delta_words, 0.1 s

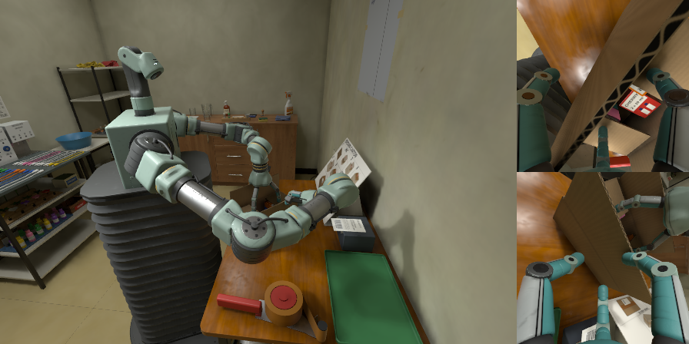R 109 497 685, -44 70 56, 46 -36 81, 64, tips 0 -40 147, 34 20 146, -35 20 146. L -6 550 846, 0 100 0, 99 0 12, 135, tips 0 76 147, 66 -38 146, -65 -37 147. Base. Camera 662, -1 44 90, 100 3 0

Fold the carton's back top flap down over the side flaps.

R left 19 down 14 away 14 tipaway 0 open 1t500499500i500500500m500500500 L down 3 near 2 tipaway 0 close 2t500496501i500500500m499502500 B500500500
